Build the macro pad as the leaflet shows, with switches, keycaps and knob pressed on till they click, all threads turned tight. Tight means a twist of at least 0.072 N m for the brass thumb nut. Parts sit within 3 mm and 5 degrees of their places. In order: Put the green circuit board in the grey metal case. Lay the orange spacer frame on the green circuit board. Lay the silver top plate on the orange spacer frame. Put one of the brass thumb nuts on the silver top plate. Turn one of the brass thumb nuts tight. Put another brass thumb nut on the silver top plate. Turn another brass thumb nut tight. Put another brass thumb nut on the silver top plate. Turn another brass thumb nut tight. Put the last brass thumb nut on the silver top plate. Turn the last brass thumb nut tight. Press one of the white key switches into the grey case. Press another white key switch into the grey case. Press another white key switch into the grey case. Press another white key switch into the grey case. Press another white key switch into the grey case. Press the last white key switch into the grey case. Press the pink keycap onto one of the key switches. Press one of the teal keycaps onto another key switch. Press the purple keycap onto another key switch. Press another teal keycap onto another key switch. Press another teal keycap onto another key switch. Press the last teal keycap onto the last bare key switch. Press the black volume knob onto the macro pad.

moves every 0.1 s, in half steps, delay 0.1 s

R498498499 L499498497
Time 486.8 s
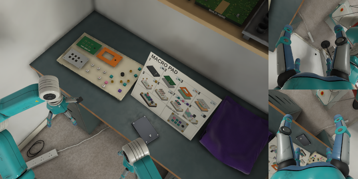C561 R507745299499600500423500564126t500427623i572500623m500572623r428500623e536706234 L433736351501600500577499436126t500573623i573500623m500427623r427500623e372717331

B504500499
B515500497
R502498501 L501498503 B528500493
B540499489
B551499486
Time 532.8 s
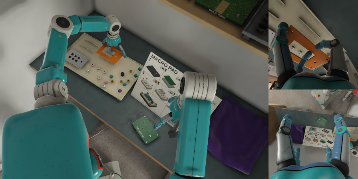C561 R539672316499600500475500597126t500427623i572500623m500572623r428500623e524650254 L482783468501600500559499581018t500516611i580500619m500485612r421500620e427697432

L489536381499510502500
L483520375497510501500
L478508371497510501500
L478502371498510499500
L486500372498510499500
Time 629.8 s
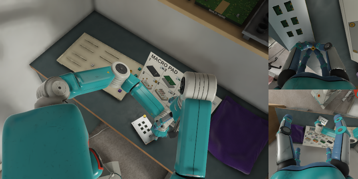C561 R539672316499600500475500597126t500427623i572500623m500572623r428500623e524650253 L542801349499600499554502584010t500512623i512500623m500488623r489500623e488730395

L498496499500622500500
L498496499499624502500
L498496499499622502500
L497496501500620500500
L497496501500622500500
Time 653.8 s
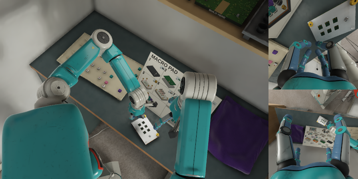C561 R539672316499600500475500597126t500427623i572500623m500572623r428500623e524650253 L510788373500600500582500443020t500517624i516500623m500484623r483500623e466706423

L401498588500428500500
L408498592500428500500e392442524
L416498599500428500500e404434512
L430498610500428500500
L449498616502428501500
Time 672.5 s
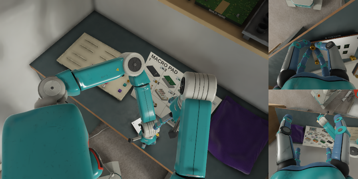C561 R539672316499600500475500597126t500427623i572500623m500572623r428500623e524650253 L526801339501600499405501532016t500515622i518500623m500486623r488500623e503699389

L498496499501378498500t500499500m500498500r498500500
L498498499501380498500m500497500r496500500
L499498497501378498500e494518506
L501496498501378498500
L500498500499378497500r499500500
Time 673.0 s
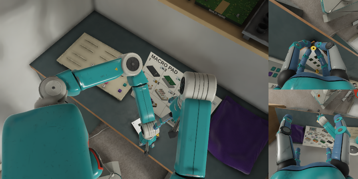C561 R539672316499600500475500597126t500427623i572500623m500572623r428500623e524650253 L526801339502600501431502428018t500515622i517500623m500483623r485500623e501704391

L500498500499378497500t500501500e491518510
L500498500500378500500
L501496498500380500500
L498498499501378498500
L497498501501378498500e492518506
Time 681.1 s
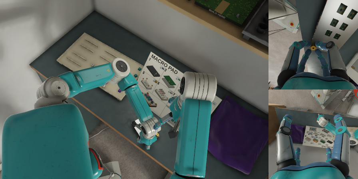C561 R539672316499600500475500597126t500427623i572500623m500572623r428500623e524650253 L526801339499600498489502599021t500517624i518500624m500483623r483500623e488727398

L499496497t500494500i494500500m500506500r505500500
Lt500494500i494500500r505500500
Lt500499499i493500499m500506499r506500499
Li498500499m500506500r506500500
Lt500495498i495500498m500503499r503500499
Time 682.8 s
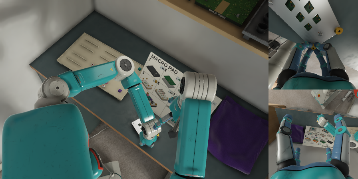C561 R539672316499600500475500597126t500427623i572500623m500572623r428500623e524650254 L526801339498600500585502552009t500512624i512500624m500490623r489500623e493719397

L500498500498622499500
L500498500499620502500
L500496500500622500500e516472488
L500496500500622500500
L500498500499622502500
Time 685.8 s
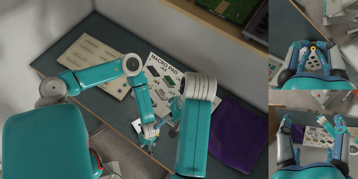C561 R539672316499600500475500597126t500427623i572500623m500572623r428500623e524650253 L526801339501600501448502415021t500517623i517500623m500483624r483500623e500705391

L499496497501378498500
L498496499501378498500
L500498500501378498500
L500498500501378498500e492520506
L498498499501378498500
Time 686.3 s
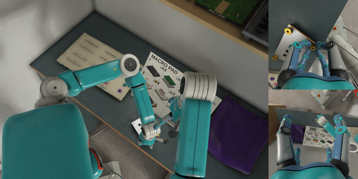C561 R539672316499600500475500597126t500427623i572500623m500572623r428500623e524650253 L526801339499600502554502416021t500517623i517500623m500483624r483500623e498710393

L498496499501378498500
L498498499500380500500
L500498500500378500500
L499498497501378498500e487520507
L499498497501378498500
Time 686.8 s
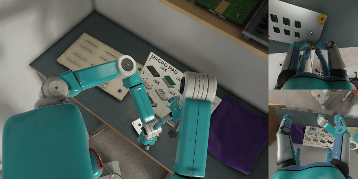C561 R539672316499600500475500597126t500427623i572500623m500572623r428500623e524650254 L526801339498600500599502512021t500517623i517500623m500483624r483500623e495716396

L498496499501378498500
L498498499501378498500
L498498499501380498500e486524506
L498498499500378500500
L500496500500386500500
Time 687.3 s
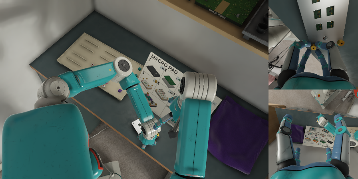C561 R539672316499600500475500597126t500427623i572500623m500572623r428500623e524650254 L526801339499600498521502598021t500517623i517500623m500483624r483500623e490724398

L498498499500428500500
L498498499501472498500
L499496497
hold
Lt500496500i496500500m500505500r504500500
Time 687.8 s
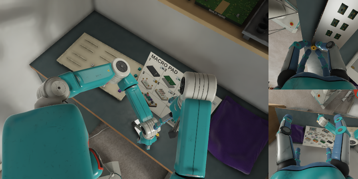C561 R539672316499600500475500597126t500427623i572500623m500572623r428500623e524650254 L526801338500600498488502599021t500517623i517500623m500483624r483500623e488727398

Lt500495500i495500500m500506500r505500500
Lt500495500i495500500m500506500r505500500
Lt500501500i495500500m500506500r506500500
Li495500500m500506500r506500500
Lt500497499i498500499m500503499r502500499
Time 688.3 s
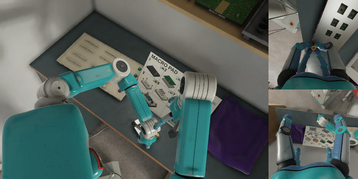C561 R539672316499600500475500597126t500427623i572500623m500572623r428500623e524650254 L526801338500600498489502599013t500515624i513500624m500489624r487500624e488726398

Lt500491497i493500496m500507496r507500496
Lt500488495i487500492m500512492r513500492
Lt500487493i485500491m500515490r516500490
Lt500488494
L498498499500508500500m500514492r514501492
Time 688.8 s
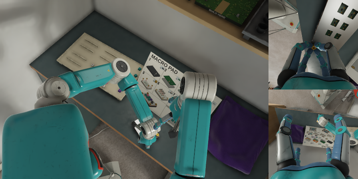C561 R539672316499600500475500597126t500427623i572500623m500572623r428500623e524650254 L526801338500600498489502599009t500513624i511500623m500491623r489500623e488726398

L498496499499550502500i486501492r514501492
L500496500499596502500
L499496502500616500500e518468495
L499496502500620500500
L500498500500622500500
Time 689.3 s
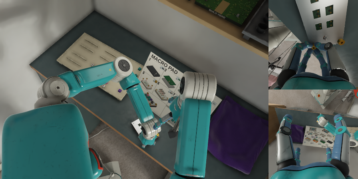C561 R539672316499600500475500597126t500427623i572500623m500572623r428500623e524650254 L526801338499600499554502584009t500513624i511500623m500491623r489500623e491722397

L500498500499624502500
L502496501499622502500
L502496501500620500500i486501492r514501492
L500496500498622499500i486501492r514501492e515474492
L501496498498624499500i486501492r514501492
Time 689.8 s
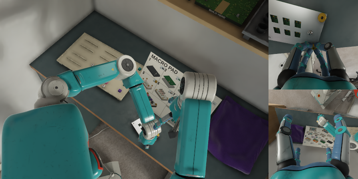C561 R539672316499600500475500597126t500427623i572500623m500572623r428500623e524650253 L526801339498600501599502488009t500513624i511500623m500490623r489500623e495716395

L501496498500624500500i486502492r514502492
L501496498499622502500i486502492r514502492
L499498497499620502500i486502492r514502492
L499496497500622500500i486502492r514502492
L499496497500622500500i486502492r514502492e511474491
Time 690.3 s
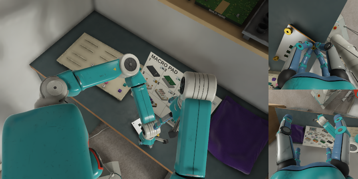C561 R539672316499600500475500597126t500427623i572500623m500572623r428500623e524650253 L526801339500600502520502402009t500513624i511500623m500490623r489500623e498709393

L497498497499622502500i486502492r514502492
L497498497499622502500i486502492r514502492
L497496497499622502500i486502492r514502492
L495496496499622502500i486502492r514502492
L494498498499622502500i486502492r514502492
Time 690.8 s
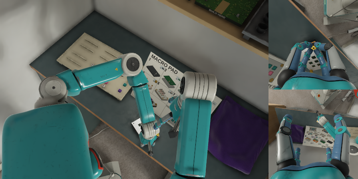C561 R539672317499600500475500597126t500427623i572500623m500572623r428500623e524650253 L526801339502600501428502430009t500513624i511500623m500490623r489500623e501704391

L496498499499622502500i486502492r514502492e511476487
L496498501500622500500i486502492r514502492
L496498501500622500500i486502492r514502492
L496498501501622503500t500491495i489502494m500510494r511502494
L495498503501622503500t500497498i496501498m500504498r504501498
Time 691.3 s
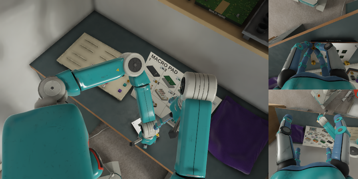C561 R539672316499600500475500597126t500427623i572500623m500572623r428500623e524650253 L526801339502600498406502534009t500513623i511500623m500490623r489500623e503699388

L497498503500606500500t500501500i501500500m500499500r499500500
L497498503500522500500t500502500i502500500m500498500r498500500
L497496503500434500500t500504500i502500500m500497500r497500500
L497498501501388498500t500504500i503500499m500497499r496500500
L498498499501380498500e496512505
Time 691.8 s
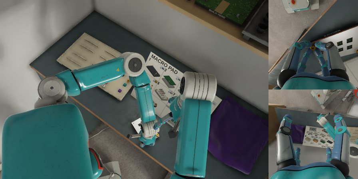C561 R539672316499600500475500597126t500427623i572500623m500572623r428500623e524650253 L526801339502600499409502542017t500517623i515500623m500486624r486500623e503699389

L498496499500378500500t500501500
L501496498500376500500m500497500
L500498500501376498500r499500500
L500498500501388498500t500499500i500500501
L498496499500430500500
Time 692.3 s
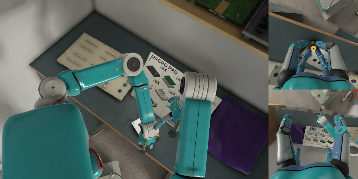C561 R539672316499600500475500597126t500427623i572500623m500572623r428500623e524650253 L526801339502600501416502446021t500518623i517500622m500483623r484500623e501702390

L498496499500472500500
hold
L498498499
L498498499500492500500
L498498499500450500500
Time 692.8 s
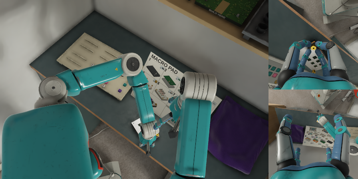C561 R539672316499600500475500597126t500427623i572500623m500572623r428500623e524650253 L526801339502600501430502429021t500517623i517500623m500483623r483500623e501704391

L501498498501406498500e497512501
L500498500501386498500
L499496497501380498500
L498496499500378500500
L498498499500376500500
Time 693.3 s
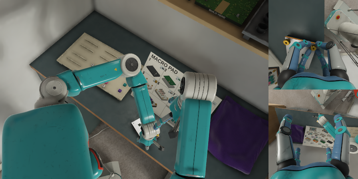C561 R539672316499600500475500597126t500427623i572500623m500572623r428500623e524650253 L526801339500600502512502401021t500517623i517500623m500483623r483500623e499707392

L498498499501378498500e492518506
L500498500501378498500
L500496500501378498500
L498498499500378500500
L499498497501380498500
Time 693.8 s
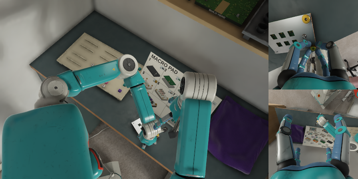C561 R539672316499600500475500597126t500427623i572500623m500572623r428500623e524650253 L526801339498600501595502468021t500517623i517500623m500483623r483500623e496713395

L498498499501378498500e487520507
L498498499501380498500
L499496497500378500500
L498498499500378500500
L500498500501380498500
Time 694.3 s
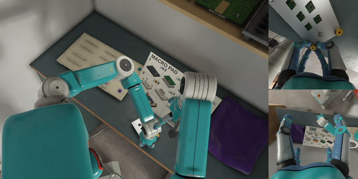C561 R539672316499600500475500597126t500427623i572500623m500572623r428500623e524650253 L526801338498600499570502572021t500517623i517500623m500483623r483500623e492720396

L498498499501378498500e486524504
L498496499500386500500
L500496500500428500500
L498498499500472500500
hold
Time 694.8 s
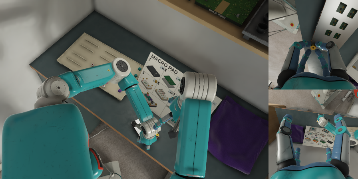C561 R539672316499600500475500597126t500427623i572500623m500572623r428500623e524650253 L526801339499600498489502599021t500517623i517500623m500483623r483500623e489726398

hold
Lt500495500i495500500m500504500r504500500
L498496499t500494500i494500500m500505500r505500500
Lt500494500i494500500m500505500r505500500
L498496499500506500500t500500499m500505500r505500500
L498498499500540500500i499500499m500505500r505500500
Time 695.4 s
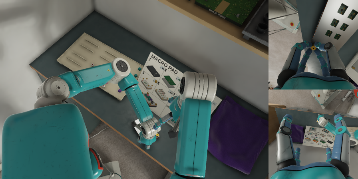C561 R539672316499600500475500597126t500427623i572500623m500572623r428500623e524650253 L526801339499600498489502599014t500514624i513500624m500487623r487500623e488726398

L498500499500576500500t500500499m500505500r501500500
L497500501500592500500t500493497i490500495m500506496r508500496
L497502501500594500500t500484492i477500487m500519487r520500487
L499502502500594500500t500478486i469500478m500527478r530500477
L499500502500590500500t500478486i469500477m500528478r530500476e517476493
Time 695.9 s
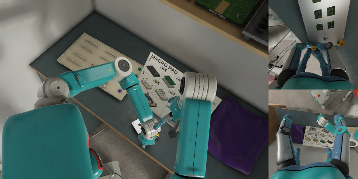C561 R539672316499600500475500597126t500427623i572500623m500572623r428500623e524650253 L526802338499600498550502587009t500513623i512500623m500490623r489500623e491722397

L501500503500556500500t500476483i467500474m500529476r532500474
L502498501500520500500m500528478r531500475
Lt500476484
hold
L502498501500506500500
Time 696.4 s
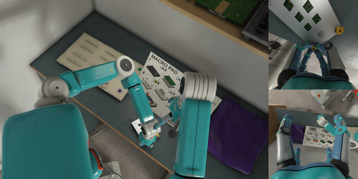C561 R539672316499600500475500597126t500427623i572500623m500572623r428500623e524650254 L525802338498600499581502558008t500513623i511500623m500491622r490500622e493719396

L502500501500538500500
L502500501500574500500
L502500501500590500500
L502500501500588500500
L502500501500558500500
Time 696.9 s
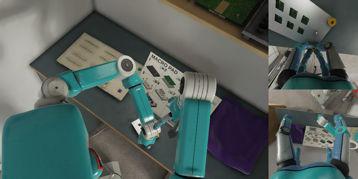C561 R539672316499600500475500597126t500427623i572500623m500572623r428500623e524650254 L526802339498600500600502510008t500512623i511500623m500490622r490500622e495716395

Li467501474m500530475r532501474
L500500500i467501474r531501475
hold
Lt500482489i473501482m500524483r524501483
L500498500t500494497i490500495m500509495r509500495
L500496500t500501500i501500500m500499500r499500500
L499494502t500502500i502500500m500498500r498500500
L499488502t500503500i502500500m500498500r497500500
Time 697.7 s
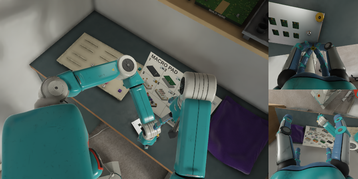C561 R539672316499600500475500597126t500427623i572500623m500572623r428500623e524650254 L526802339498600501600502493011t500513623i513500624m500489623r489500623e495715395

L500474500500494500500t500503499i503500499m500498499r498500499
L497458501500488500500
L488446513500482500500t500501500i503500500m500497500r497500500
L473440533498476499500
L450454564498468499500i501500500m500497501e453458569
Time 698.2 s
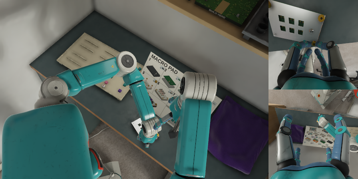C561 R539672316499600500475500597126t500427623i572500623m500572623r428500623e524650254 L525794340498600501600502501017t500517622i516500623m500486622r486500622e495711398

L430474589500462500500e430464583
L419488604500460500500
L416496608500460500500t500501500r499500500
L416498608500458500500
L418498606502458501500
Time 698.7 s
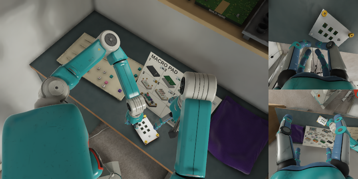C561 R539672316499600500475500597126t500427623i572500623m500572623r428500623e524650253 L507788363499600499594501534020t500517623i517500623m500483623r484500623e474702419

L419498609502460501500
L423498610501460498500e384450537
L428496614501460498500e390442522
L433496617500458500500
L444498623499458502500
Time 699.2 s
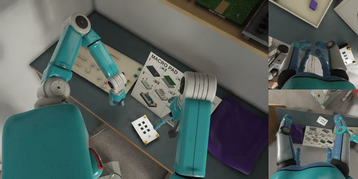C561 R539672316499600500475500597126t500427623i572500623m500572623r428500623e524650253 L487788393500600499575500567021t500517623i517500623m500483623r483500623e443691431

L462498620500462500500
L481498605502468501500
L500498586502472501500
L514498569500478500500
L525498560500480500500
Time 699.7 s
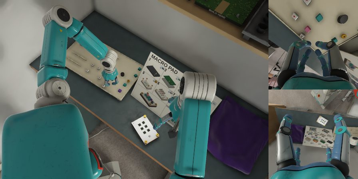C561 R539672316499600500475500597126t500427623i572500623m500572623r428500623e524650254 L479788422500600499548501588021t500517623i517500623m500483623r483500623e428683431

L544498560502476501500
L560496555503474499500
L562498528501476498500
L558498497500480500500e544516499
L554498475502480501500e545512497
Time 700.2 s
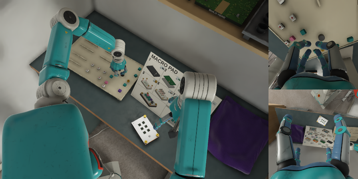C561 R539672316499600500475500597126t500427623i572500623m500572623r428500623e524650253 L491788436500600500528500596021t500517623i517500623m500483623r483500623e435687431

L552502468502482501500
L542512473500488500500
L529516482
L514510490
hold
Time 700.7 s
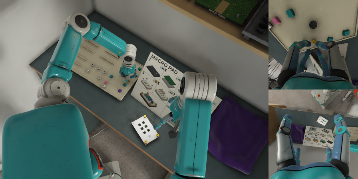C561 R539672316499600500475500597126t500427623i572500623m500572623r428500623e524650253 L503790430500600500516501599021t500517623i517500623m500483623r483500623e446692430

hold
hold
hold
L498510499
L498524499
L499534497
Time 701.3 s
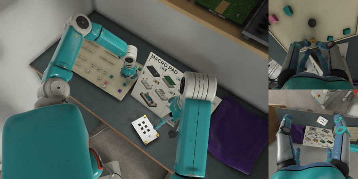C561 R539672316499600500475500597126t500427623i572500623m500572623r428500623e524650253 L504792430500600500516500599021t500517623i517500623m500483623r483500623e447693430

L499536497
L498530499
L498522499
L500510500
hold
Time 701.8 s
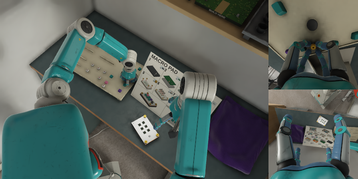C561 R539672316499600500475500597126t500427623i572500623m500572623r428500623e524650253 L504800429500600500516501599021t500517623i517500623m500483623r483500623e449698430

hold
Lt500497500i496500500m500504500r503500500
Lt500496500i495500500m500505500r504500500
L498498499i495500500m500505500r504500500
Lt500496500i495500500m500505500r504500500
